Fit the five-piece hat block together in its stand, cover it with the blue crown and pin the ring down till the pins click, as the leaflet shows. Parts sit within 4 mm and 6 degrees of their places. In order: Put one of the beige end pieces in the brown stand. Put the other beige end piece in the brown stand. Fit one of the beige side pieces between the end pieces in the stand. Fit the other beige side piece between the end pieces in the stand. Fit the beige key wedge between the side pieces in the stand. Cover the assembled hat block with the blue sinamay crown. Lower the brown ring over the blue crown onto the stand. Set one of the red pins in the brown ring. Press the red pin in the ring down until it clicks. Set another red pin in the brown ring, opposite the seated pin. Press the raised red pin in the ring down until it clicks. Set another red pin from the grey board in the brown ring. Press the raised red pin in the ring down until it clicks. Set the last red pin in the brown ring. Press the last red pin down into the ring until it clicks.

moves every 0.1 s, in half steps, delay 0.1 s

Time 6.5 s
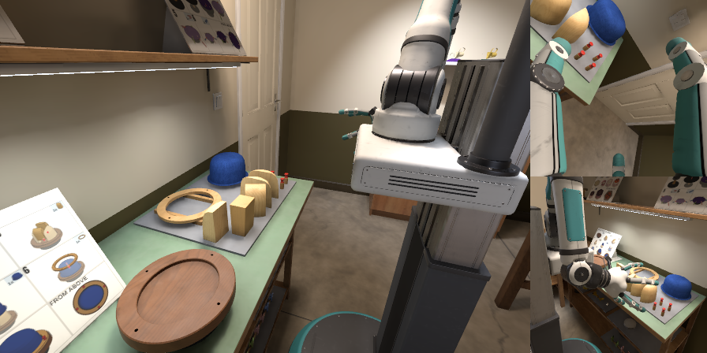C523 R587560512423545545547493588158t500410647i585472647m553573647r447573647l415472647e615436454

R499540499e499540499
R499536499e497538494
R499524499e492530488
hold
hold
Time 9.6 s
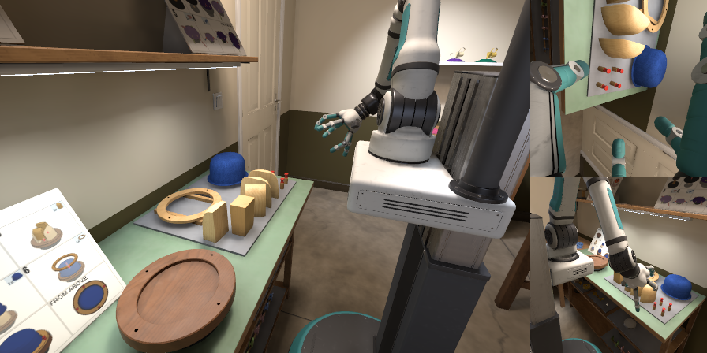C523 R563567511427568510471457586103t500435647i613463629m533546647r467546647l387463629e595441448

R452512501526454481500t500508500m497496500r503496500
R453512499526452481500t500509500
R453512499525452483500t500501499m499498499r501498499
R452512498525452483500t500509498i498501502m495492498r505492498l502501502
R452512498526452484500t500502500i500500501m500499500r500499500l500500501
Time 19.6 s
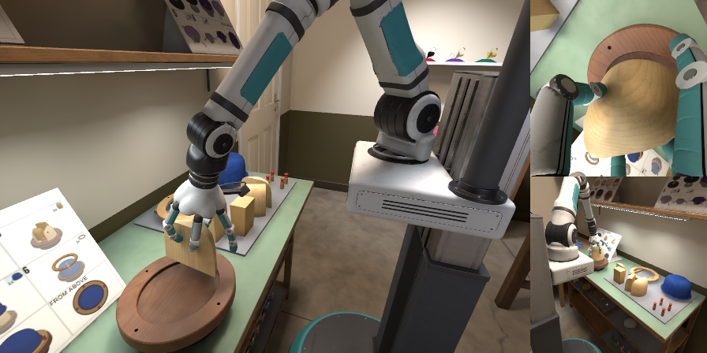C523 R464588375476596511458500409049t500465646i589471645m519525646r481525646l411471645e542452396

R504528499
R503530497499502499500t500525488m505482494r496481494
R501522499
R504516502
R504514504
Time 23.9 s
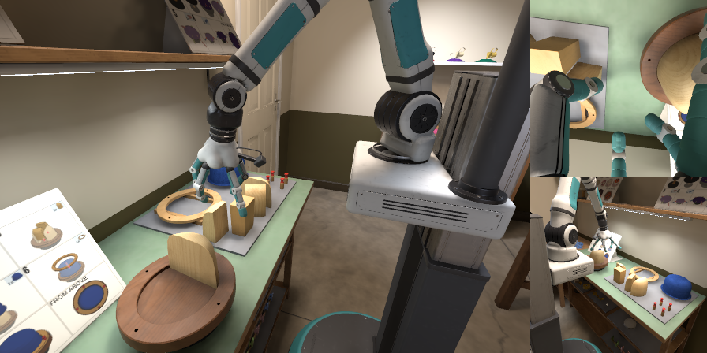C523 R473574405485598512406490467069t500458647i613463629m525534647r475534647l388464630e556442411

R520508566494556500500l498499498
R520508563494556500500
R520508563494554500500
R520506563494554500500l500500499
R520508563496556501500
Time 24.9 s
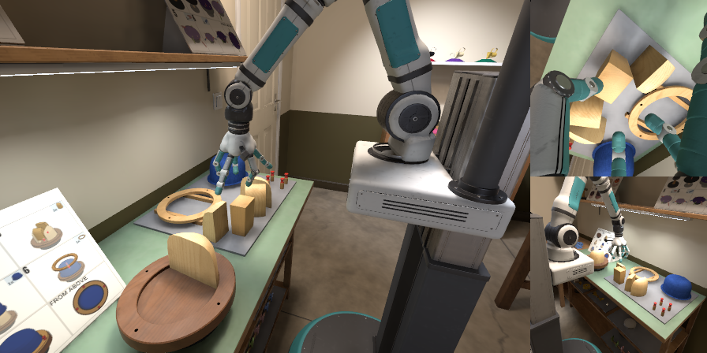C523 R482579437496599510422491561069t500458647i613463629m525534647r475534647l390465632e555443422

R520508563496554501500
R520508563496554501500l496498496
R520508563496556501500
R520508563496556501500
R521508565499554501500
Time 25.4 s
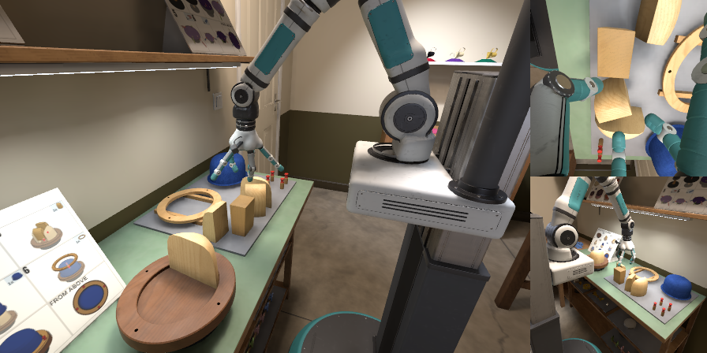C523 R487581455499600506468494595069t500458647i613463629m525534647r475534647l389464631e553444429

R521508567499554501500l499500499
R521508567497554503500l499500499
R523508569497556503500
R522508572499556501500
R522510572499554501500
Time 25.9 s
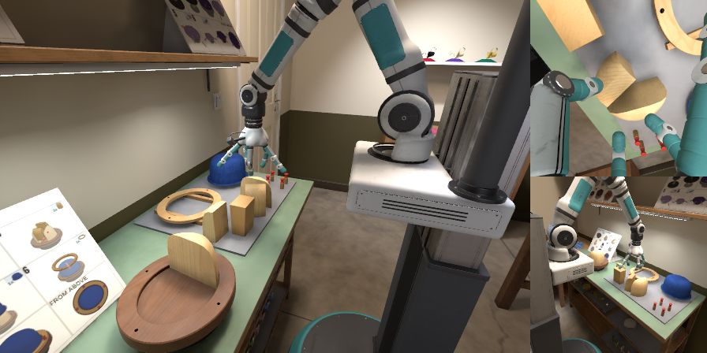C523 R492584473500600503520497598069t500458647i613463629m525534647r475534647l389464631e552446438

R521510573500552503500
R521510567500548503500
R515520549499534501500
R509528527497520500500
R505520512500510500500
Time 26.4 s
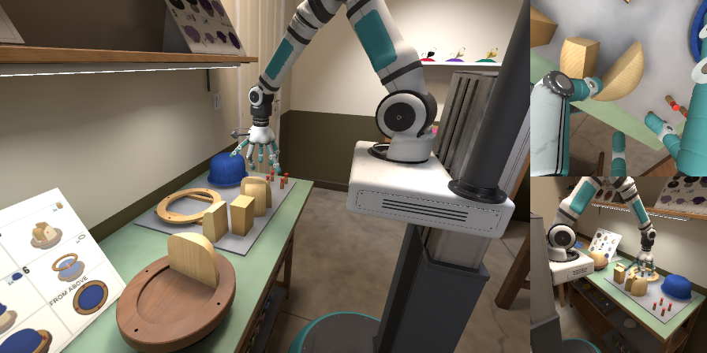C523 R497588491499600501561500579069t500458647i613463629m525534647r475534647l389464631e551450447

hold
hold
hold
hold
hold
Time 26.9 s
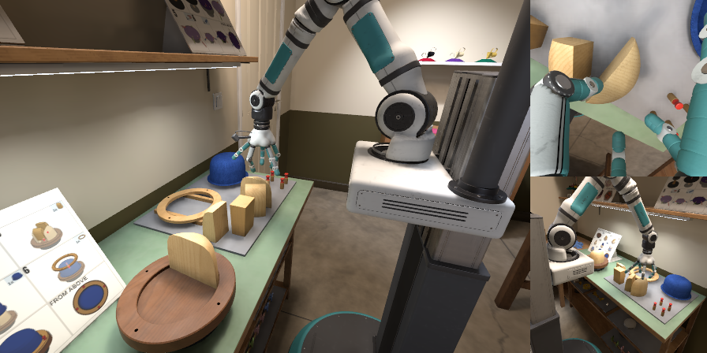C523 R498591492500600501564500577069t500458647i613463629m525534647r475534647l389464631e550451449

R501500499
hold
hold
R501498499
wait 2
R501516499500502500500t500497500m502503500r498503500
R501538499499502499500t500496500
R500556500499502499500m502503500r498503500
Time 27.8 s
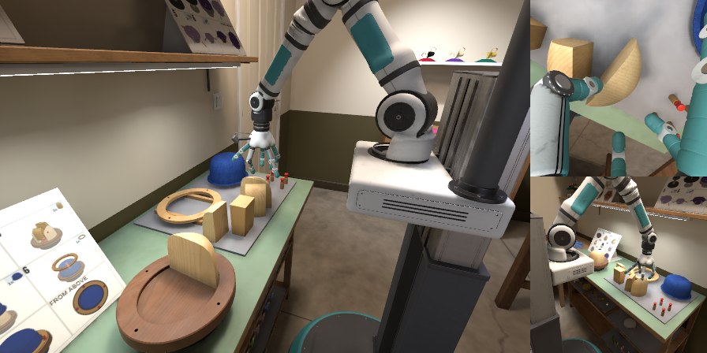C523 R498593492500600500565500576071t500457647i613463629m526535647r475535647l389464631e549452450

R501564499
R503560500
R503552500
R503542500
R501532499
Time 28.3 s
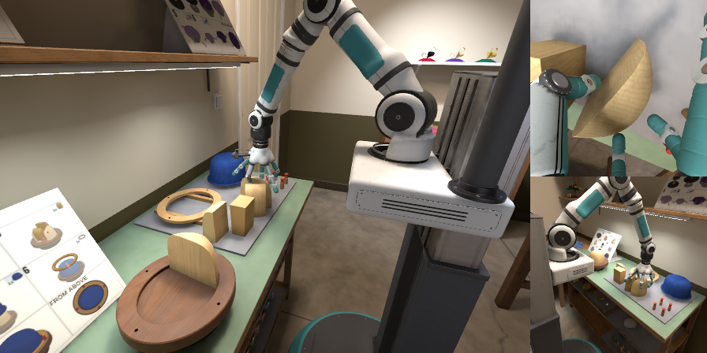C523 R498609492501600500565500576076t500454647i613463629m527537647r473537647l389464631e541461456

R501516499
hold
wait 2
Rt500502500m499499500r501498500
Rt500506500m497496500r503496500
Rt500509500m494493500r505493500
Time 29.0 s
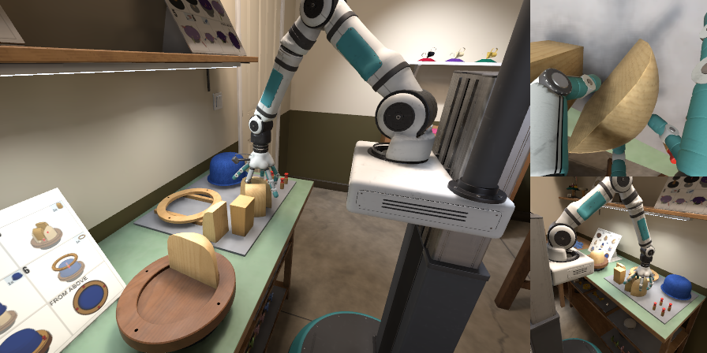C523 R498612492500600500565500576076t500454647i613463629m527537647r473537647l389464631e539463458

Rt500511500m493491500r506491500
Rt500511500m493490500r507490500
Rt500511500m493490500r507490500
Rt500504498i499500501m498498499r502498499l499500499
Rt500512494i496501504m495494496r505491495l501500501
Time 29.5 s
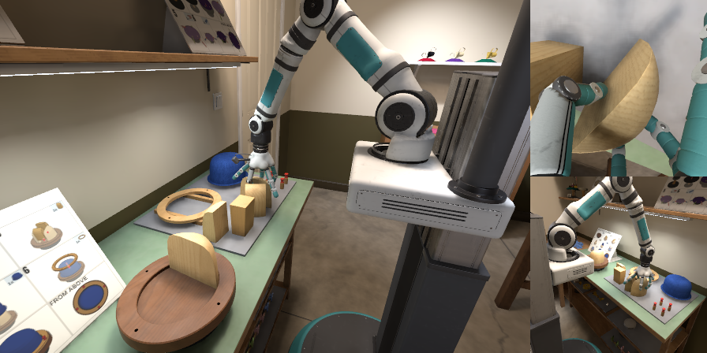C523 R498612492500600500565500576052t500466648i613463629m519527647r480529648l389464631e539463458

Rt500520489i494502505m491487492r509485491l504501503
Rt500522489i494502505m490485492r510483491l506502505
R503496500t500523489i494502505m490484492r511482492l507502506
R503484500i494502505m491483492r510483492l506502505
R501468499i494502505l506502505
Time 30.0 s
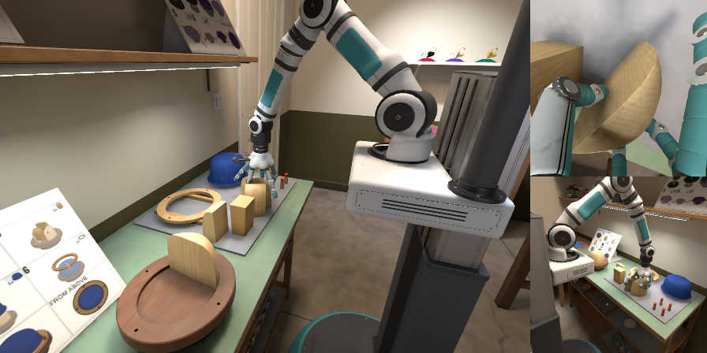C523 R498613492500600500565500576049t500468646i607465634m517527646r481528646l394466635e539463458

R501450499i494502504m492483492
R501434499i494502504
R501412501i494502504r509482492
R500394497501496501500i494502504
R495388477504480504500
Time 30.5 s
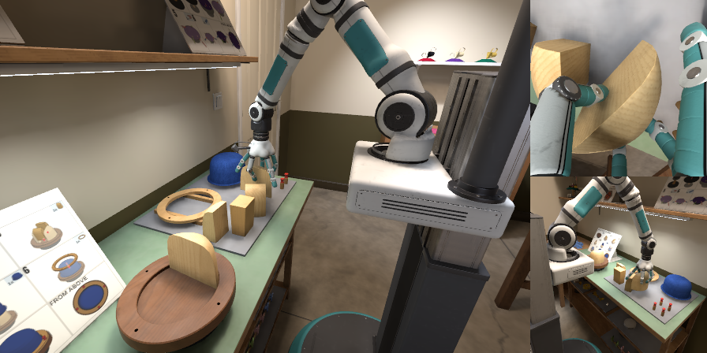C523 R498598492500600500565500576049t500468646i598468641m517527646r481528646l400467640e546455452

R488396454507464507500
R476428427504452504500m493482492
R470462408500444500500
R467482402499442496500
R470484405499442496500
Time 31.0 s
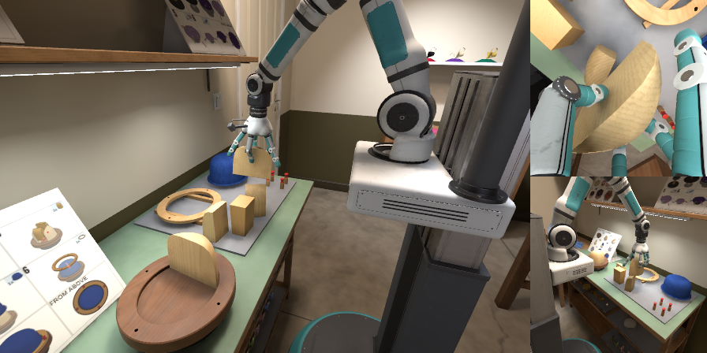C523 R493576477496600503535499594049t500468646i594470644m518526646r482527646l400467640e558443436

R470484408497442497500
R473484411499442499500m493482492r508482492
R473484411499444499500
R473484411499444499500
R473484414499442499500
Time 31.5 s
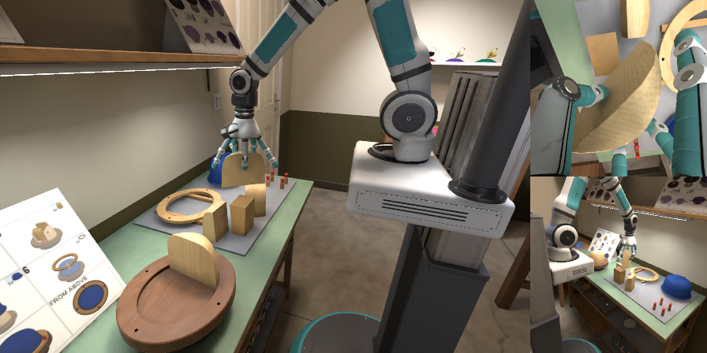C523 R485573455498600502487498599049t500468646i594470644m518526646r482527646l400467640e558442427

R472486417499442499500
R474486415499444499500m494482492r507481492
R474484415499444501500
R474482415499442501500
R474484415500442500500
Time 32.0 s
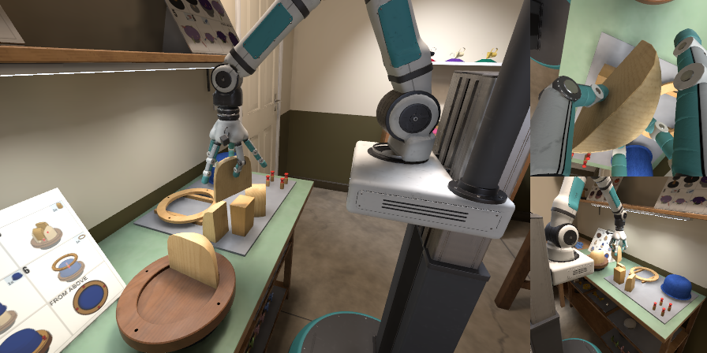C523 R477570431499600501438499578049t500468646i594470644m518526646r481527646l400467640e556442420

R473484414500444500500
R473484414499444501500
R474484413499442501500
R473482411499442501500
R471482407499444501500
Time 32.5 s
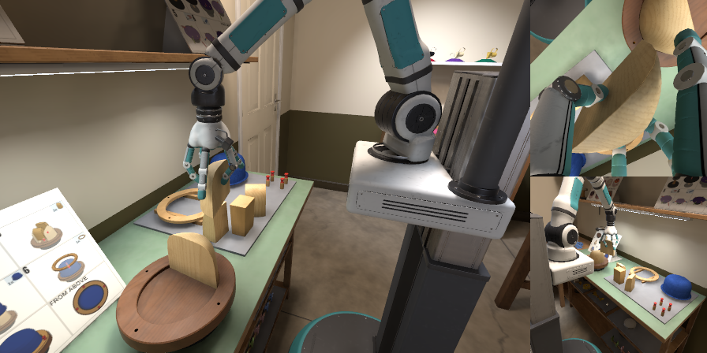C523 R468566405498600501405498530049t500468646i594470644m518526646r481527646l400467640e552444413

R470482405498444504500m495481492r506481492
R470482402498444504500
R470482402498442504500
R469480398500442506500
R468480397500444506500
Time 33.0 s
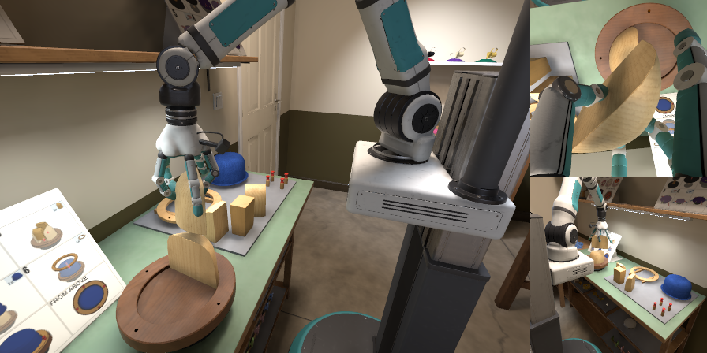C523 R459562378496600499403496476049t500468646i594470644m518526646r481527646l400467640e546447404

R468488397500448506500
R472500404498454504500
R476522424500462500500
R484544447501468499500
R491562470503474494500
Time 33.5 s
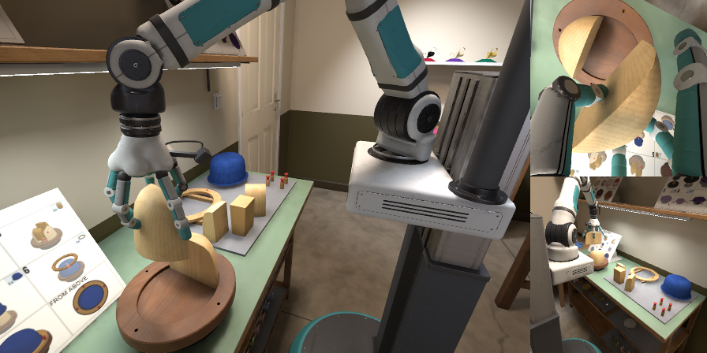C523 R450562352494600498424494435049t500468646i594470644m518526646r481527646l400467640e538456393

R496570487503480492500
R500574497503486492500m496481492r505481492
R503574500
R504566502500498500500
R504554502
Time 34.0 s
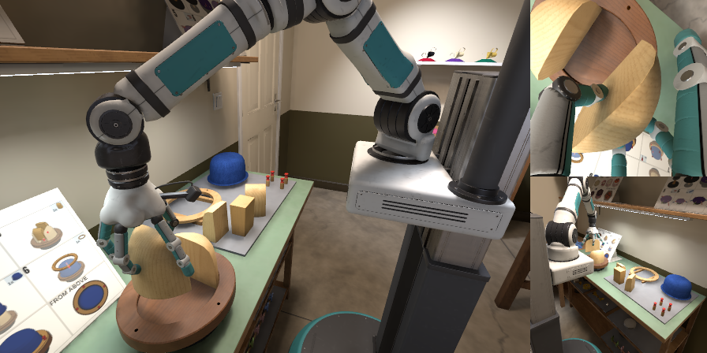C523 R449582348500600500436500423049t500467646i594470644m518526646r481527646l400467640e528467387

R504530502
hold
hold
hold
R501496501
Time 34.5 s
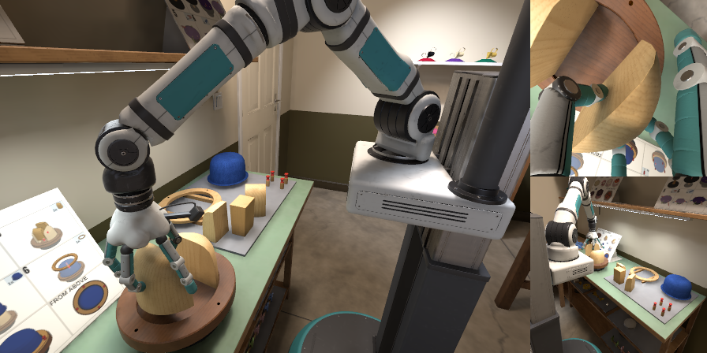C523 R449590348500600500436500423049t500467646i594470644m518526646r481527646l400467640e526470386

hold
R503506503500498500500m497482493r504481493
R500520506500492500500
R500528506500492500500
R501524504501494501500
R503518503
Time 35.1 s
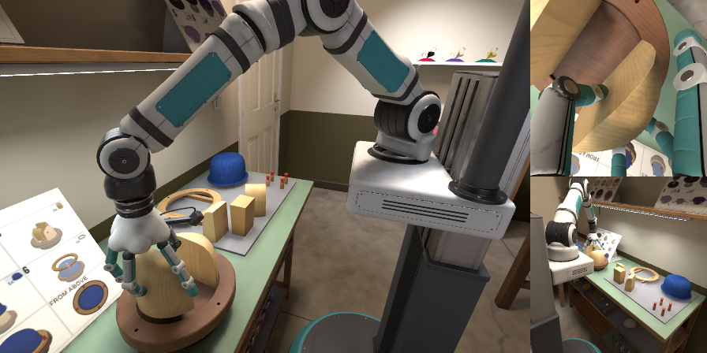C523 R448593348500600500439500421049t500467646i594470644m518526646r481527646l400467640e524473385

R503514500
R501510499
R499504496
R500500494
hold
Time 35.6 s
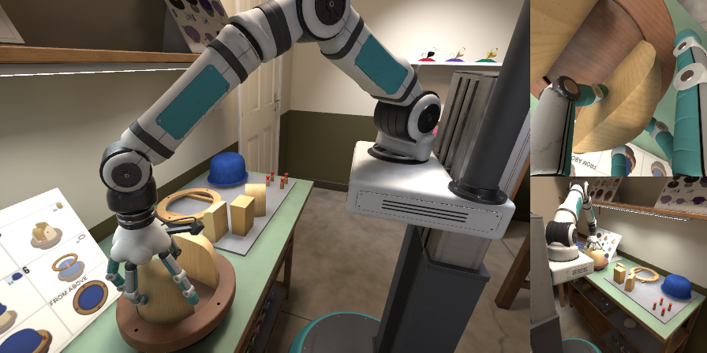C523 R448598348499600501440500420049t500467646i594470644m518526646r481527646l400467640e523475384

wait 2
R501498501t500512495m498491497r503491497
Rt500501500m500499500r500499500
Rt500499500m500501500r500501500
Rm501501500r499501500
Rt500500499m501501500r499501500
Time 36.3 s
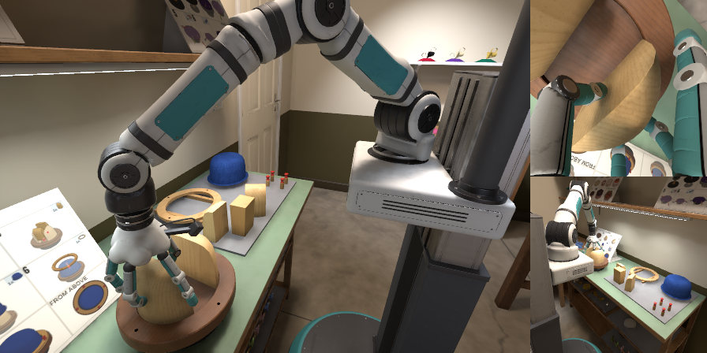C523 R448598347499600501440500420052t500464647i594470644m518527646r480527646l400467640e523475384

Rm501501500
Rt500497500m503503500r497503500
Rt500497500
Rt500497500r498502500
Rt500499500i507498495m502502500r499501500l495498496
Ri511497493r499501500l494498495
R503496500i511496492m501502500l494498495
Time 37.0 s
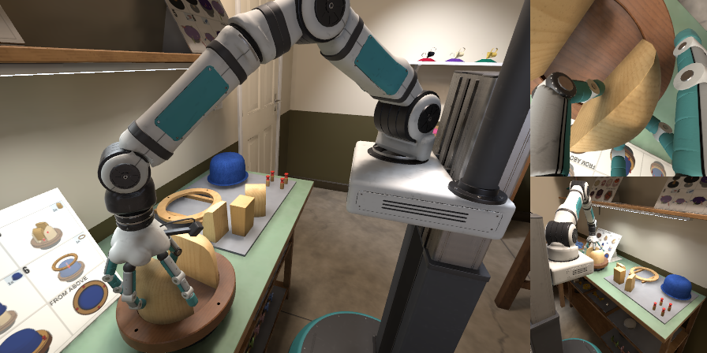C523 R448598347499600501440500420060t500461646i594469643m522530646r478530646l400467640e523475384

Ri511496491l492498493
Ri505498495r500501500l492498493
R501484501i505498495
R503460503
R503430503l498499498
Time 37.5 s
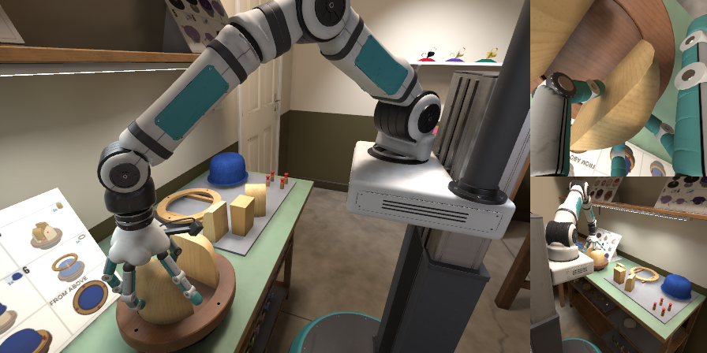C523 R448597347499600501440500420062t500461646i604466637m523532646r477532646l389464631e523475384

R504406502
R511400515507494507500
R521412541517486522500
R533442568528478531500t500499500
R541478590534470531500
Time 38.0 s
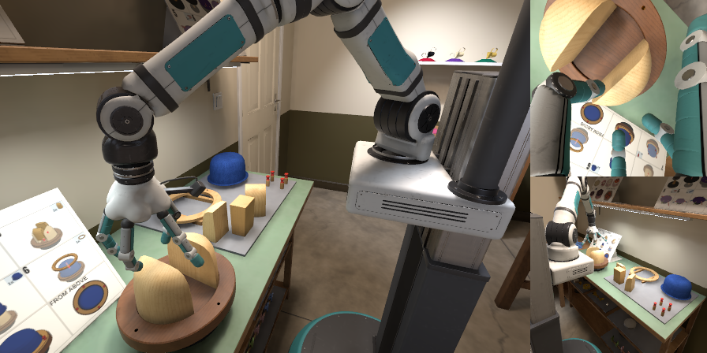C523 R449578350495600504442500418062t500461646i604466636m523532646r477532646l388464629e534461388

R545504602533466530500
R545512605530464527500
R544512604523462522500
R544512601518462519500
R543512599512464513500
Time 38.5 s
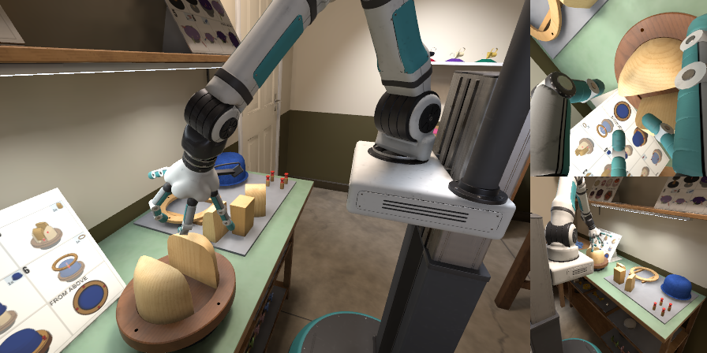C523 R459574378461589524471513405063t500460646i605466636m523532646r477532646l387463629e549447397

R541512595505466509500
R538512595501470504500
R538510595497474500500
R540510597492480497500
R544510604486492494500
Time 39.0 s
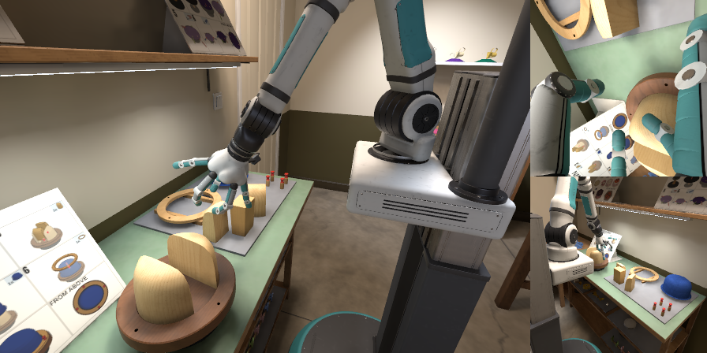C523 R469577403449585513499515401063t500460646i605466636m523532646r477532646l387463629e559441410

R545512611481504491500
R545514617475514490500
R543514615475512490500
R542512611482504489500
R542512608491496487500
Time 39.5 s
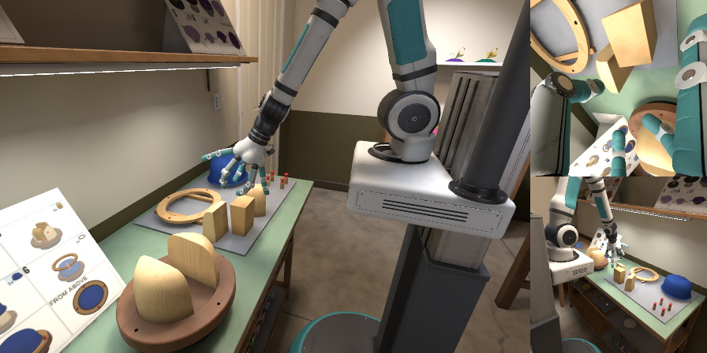C523 R481581432455589496497495400063t500460646i605466636m523532646r477532646l387463629e563439423

R543514609494490484500
R541514609495488480500
R539512608498488477500
R533518586501490480500
R520528552501492486500
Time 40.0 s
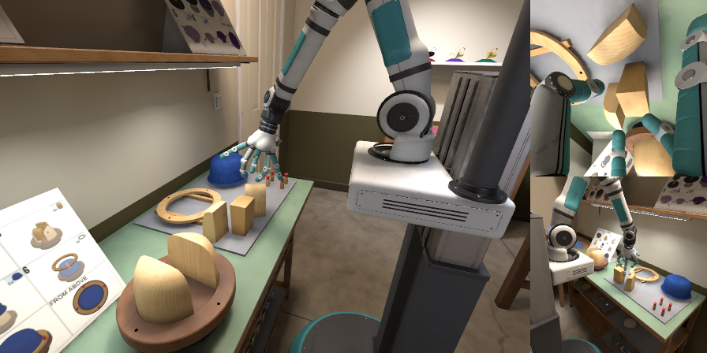C523 R492584461471595486504487401063t500460646i605466636m523532646r477532646l387463629e560443436

R509526524502494490500
R502512509502498496500
hold
hold
R501518499t500498500m502502500r498502500
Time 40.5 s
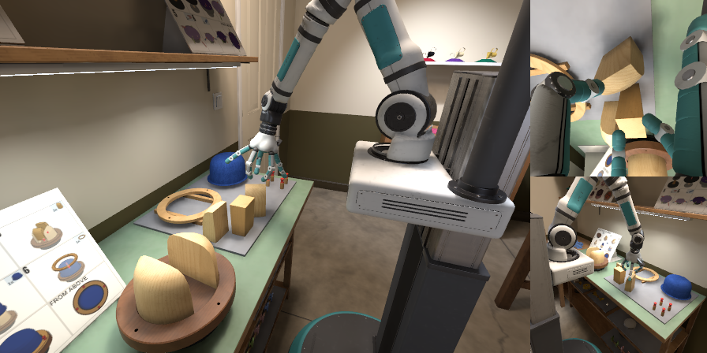C523 R495589469478597485507487401063t500460646i605466636m523532646r477532646l387463629e556446442

R500540497t500494500m504505500r496505500
R500560497t500494500r496505500
R501568499503500500500
R503566500
R503558500501500501500
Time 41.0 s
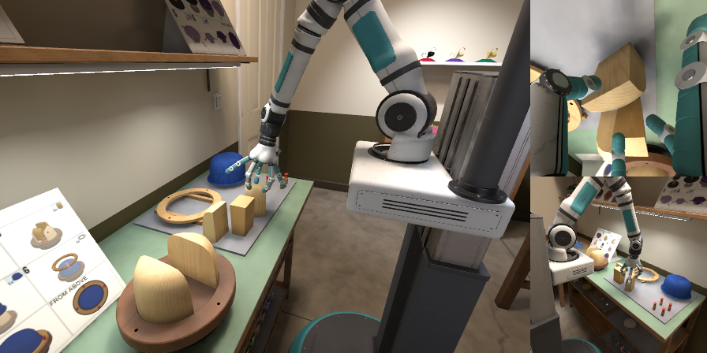C523 R495601468479597486507487401074t500454646i605466636m526536646r473536646l387463629e548451447

R503546500
R503534500
R501518499
hold
hold
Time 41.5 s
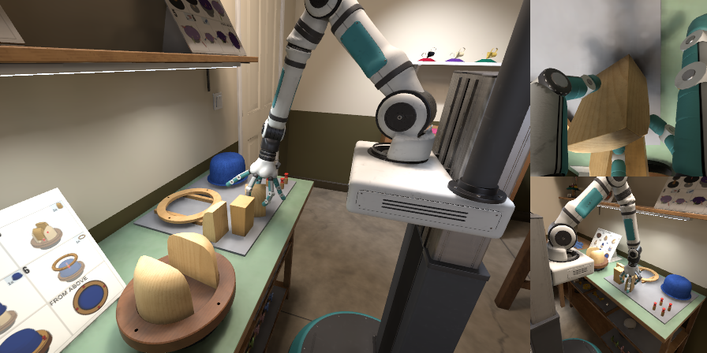C523 R495613468478597486507488401075t500454646i605466636m527537646r473537646l387463629e541458452

hold
Rt500503500i508498493m498498500r502497500
Rt500507500m496495500r504495500
Rt500510500m495492500r506492500
Rt500511500m494491500r507491500
Rt500511500m494491500r507491500
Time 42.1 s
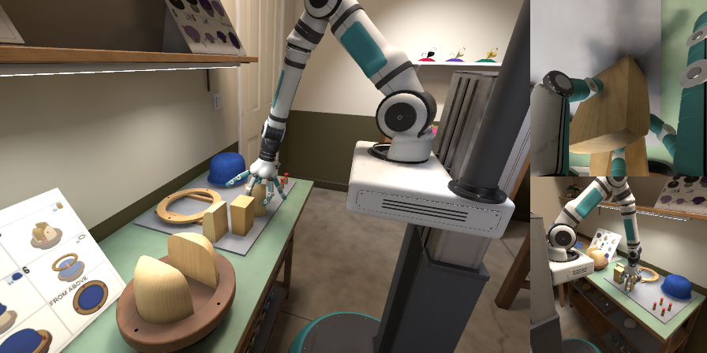C523 R495613468478597487507488401068t500458646i608465633m524534646r475534646l387463629e541458452

Rt500501500m500500499r500499500
Rt500507496i501499499m497497497r503496497l503501503
Rt500515492i498500501m493490495r507490494l505502504
Rt500521489i495501504m490486493r510485492l506502505
Rt500518491i493502505m492487494l506502505
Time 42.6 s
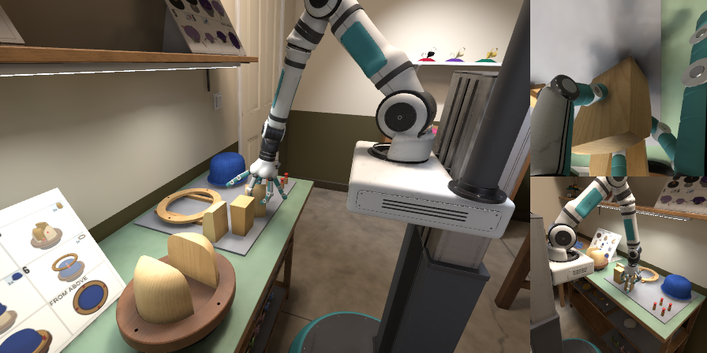C523 R495613468478597487507488401052t500467645i609464632m520528645r481528646l389464631e541458452

R501490501t500520491i494502505m491485494r509484493l506502505
R501476501i494502505m492485494l506502505
R503460500i494502504l506502504
R504446499l506502504
R503426500i498501501r508484493l507502504
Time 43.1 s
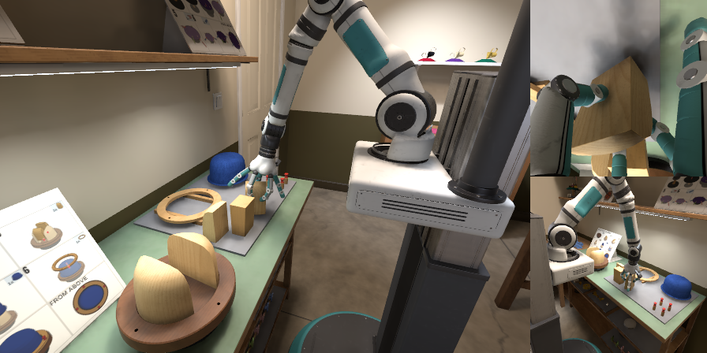C523 R495609468478597487507488401049t500467645i601467639m518527645r482528645l398467638e544456450

R501402501i496502502l507502504
R500390489501496504500i495502503l507502504
R499390466507490510500m493485494l506502503
R496410433507482510500i495502502l505502503
R493442401503474506500
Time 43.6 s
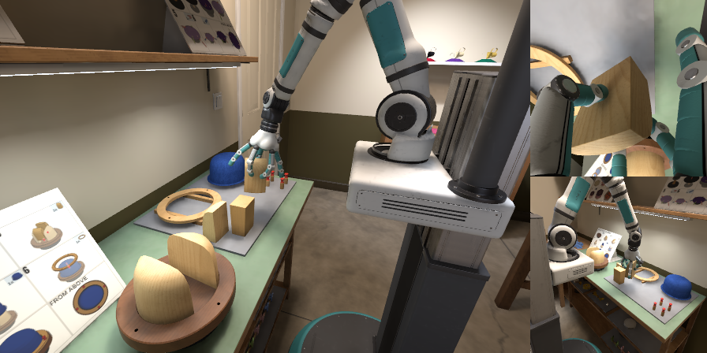C523 R495586466476596487510490401049t500467645i595469643m518527645r482527645l407470643e561442437

R491468384499468501500
R488478378497466500500i498500501r507484493
R488480378499464501500
R490478376499462501500
R491478375499460501500
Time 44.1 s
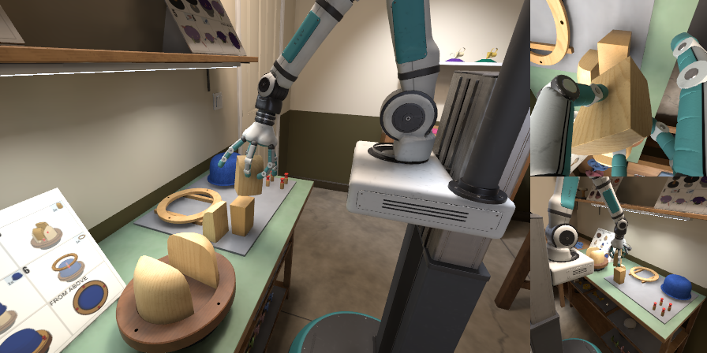C523 R492574438476596483535493407049t500467645i590471644m518527645r482527645l411471645e571438423

R490478376499460501500
R490478376499460501500m494485494r506483493
R490478376499460501500
R490478376497462503500
R490478376497464503500
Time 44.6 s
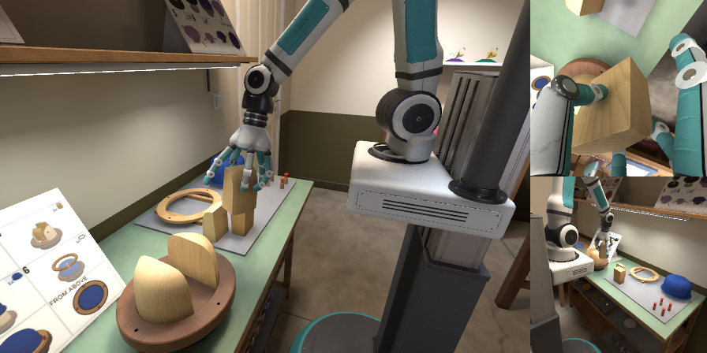C523 R489569404483596477567494426049t500467645i589471645m518526645r481527645l411471645e572437417

R488478378497464503500
R488476378496466504500
R488482381497468503500
R489490388497472503500
R491510405499476499500
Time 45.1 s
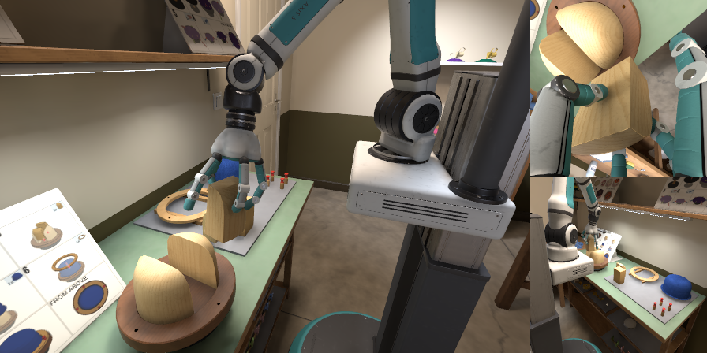C523 R486563367490595472589496454049t500467645i589471645m518526645r481527645l411471645e567438410

R495534429500482494500
R495556456502490490500m495484494
R497568479505496487500
R499576493505498487500
R501578499
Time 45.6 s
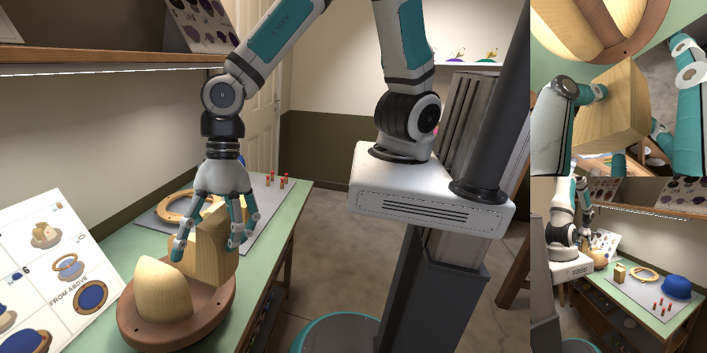C523 R484574350500596473594490466049t500467646i589471645m519526645r481527645l411471645e553445400

R501572501r505483494
R503562503500500500500
R503542503
R501518501
hold
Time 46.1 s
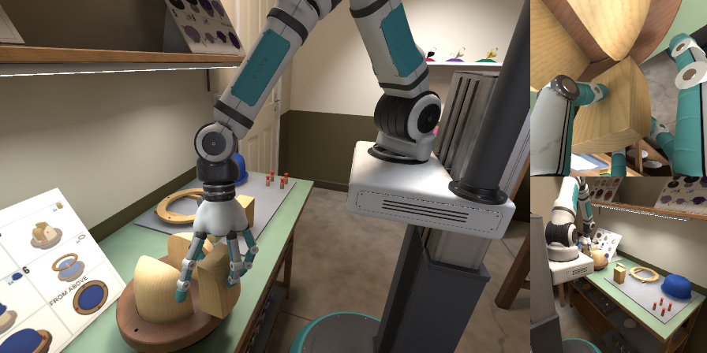C523 R484591350504597475593487467049t500466646i589471645m518526645r481526646l411471645e541453394

hold
hold
Rm496484494r505483493
hold
R504496502
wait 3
Ri509497495l492497495
Ri511497494l490497494
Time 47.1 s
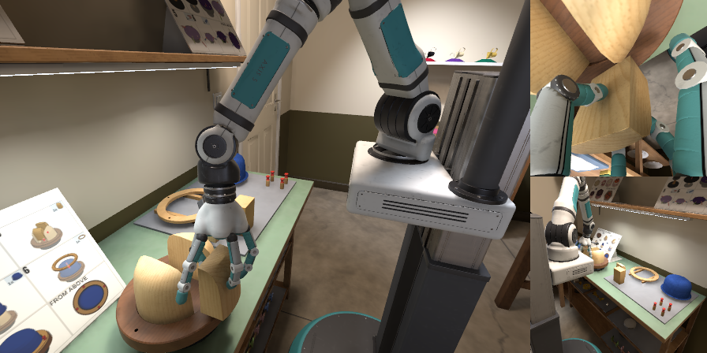C523 R484592350504597474593487467049t500466646i589471645m519526645r481526646l411471645e541453394

Ri511497494l490497494
Ri509497494l490497493
Ri507498494l491497493
Ri506498495l492497493
Ri507498494l491497493
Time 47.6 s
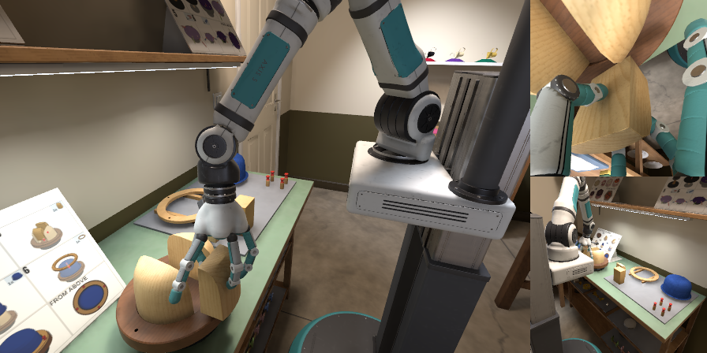C523 R484592350504597474593487467049t500466646i602467637m519526645r481526646l398467637e541453394

Ri508498494l493497494
hold
hold
R494504505503500503500
R487510509506500503500
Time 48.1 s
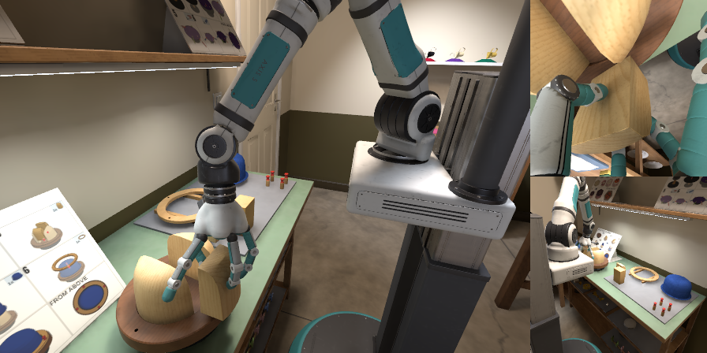C523 R484592350504597474593487467049t500466646i612464630m519526645r481526646l388463629e541453394

R487508509
R490504509
R494500511
R498498510
R497496508500502500500
